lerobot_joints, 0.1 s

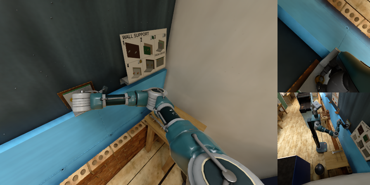R joints 72 25 -76 103 27 -89 -121, 659 -20 1152, 99 8 -8, -6 -23 -97, 8, tips 15 28 125, 16 60 126, 7 44 74, -10 40 66, -22 39 60. Torso joints 811. Base. Head -32 40. Camera 127 -48 1541, 65 -40 -65, -53 -85 0
{"j1.pos": 72.4, "j2.pos": 25.5, "j3.pos": -75.9, "j4.pos": 102.8, "j5.pos": 27.1, "j6.pos": -88.5, "j7.pos": -120.9, "grip.pos": 9, "thumb_x.pos": 14.5, "thumb_y.pos": 28.3, "thumb_z.pos": 124.8, "index_x.pos": 15.5, "index_y.pos": 60.0, "index_z.pos": 126.3, "middle_x.pos": 6.7, "middle_y.pos": 43.5, "middle_z.pos": 73.8, "ring_x.pos": -10.2, "ring_y.pos": 40.2, "ring_z.pos": 65.8, "little_x.pos": -21.6, "little_y.pos": 38.7, "little_z.pos": 59.8, "t1.pos": 810.5, "forward.pos": 0.0, "left.pos": 0.0, "turn_left.pos": 0.0, "pan.pos": -31.9, "tilt.pos": 40.0}

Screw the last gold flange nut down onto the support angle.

{"j1.pos": 68.1, "j2.pos": 28.4, "j3.pos": -69.3, "j4.pos": 104.8, "j5.pos": 30.1, "j6.pos": -81.0, "j7.pos": -114.3, "grip.pos": 0, "thumb_x.pos": 17.0, "thumb_y.pos": 50.0, "thumb_z.pos": 117.7, "index_x.pos": 18.5, "index_y.pos": 42.6, "index_z.pos": 118.7, "middle_x.pos": 6.6, "middle_y.pos": 43.5, "middle_z.pos": 71.4, "ring_x.pos": -10.2, "ring_y.pos": 40.2, "ring_z.pos": 63.3, "little_x.pos": -20.6, "little_y.pos": 39.7, "little_z.pos": 57.8, "t1.pos": 810.5, "forward.pos": 0.0, "left.pos": 0.0, "turn_left.pos": 0.0, "pan.pos": -31.8, "tilt.pos": 40.0}
